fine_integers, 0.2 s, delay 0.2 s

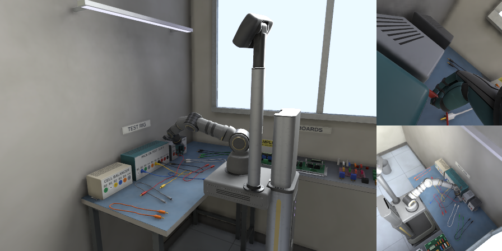R 577 -223 51, 12 4 -99, -12 -99 -5, 6, tips 12 30 104, 19 49 105, 4 49 105. Base. Camera -322 1138 625, 50 -84 -22, -86 -51 -2
57732,-22260,5122,-30863,1982,-1901,622,1211,3011,10417,1866,4907,10541,405,4879,10514,0,0,0

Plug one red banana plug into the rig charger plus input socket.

58951,-22286,5140,-30879,1979,-1796,0,1451,4936,9656,1664,3665,10014,346,4311,10231,-4,3,1
